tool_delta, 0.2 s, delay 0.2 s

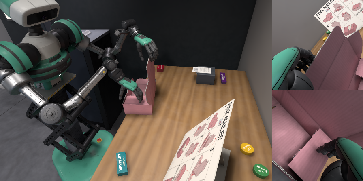R -85 553 737, -14 99 -5, 99 14 -1, 92, tips 15 -7 124, 21 98 126, 4 101 125, -12 101 122, -28 101 104. L 24 388 863, 17 97 -19, -64 26 73, 63, tips 15 -8 124, 21 -85 125, 4 -85 125, -13 -86 121, -27 -88 109. Base. Camera 649, -5 57 82, 100 9 0

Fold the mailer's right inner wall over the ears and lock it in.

R492510502499495475473t500517500i500491499m500482501r500482500l501491504 L500500500500500500501i500500500m500500500r500500500l500500500 B500500500
